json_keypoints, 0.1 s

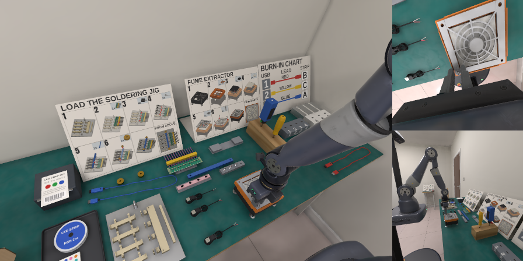R 370 35 91, 0 0 -100, 3 -100 0, 16. Base. Camera 196 405 701, 63 -37 -69, -43 -90 8
{"arm": {"points": [370.3, 35.4, 211.2, 369.5, 53.1, 91.1, 370.6, 17.0, 91.2]}, "base": [0.0, 0.0, 0.000]}

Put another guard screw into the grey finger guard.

{"arm": {"points": [401.3, 26.3, 229.0, 400.5, 46.1, 109.0, 401.7, 6.0, 109.1]}, "base": [-0.1, -0.2, 0.000]}
